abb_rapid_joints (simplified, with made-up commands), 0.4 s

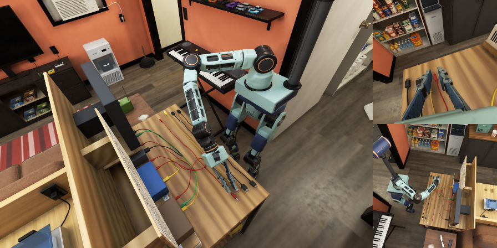R joints 39 85 68 104 -53 24 -48, 522 289 83, 8 76 -65, 99 -10 0, 21. Torso joints 429. Base. Camera 800 487 889, -32 -58 -74, -80 59 -11
MoveAbsJ [38.7,85.4,67.8,104.0,-52.7,24.3,-48.4], v10, fine, tool0;
g_MoveTo 20.6;
Set_torso [429.3];
Set_base [0.0,0.0,0.0];

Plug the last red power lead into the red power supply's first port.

MoveAbsJ [37.9,92.9,70.4,97.7,-51.6,33.8,-60.0], v80, fine, tool0;
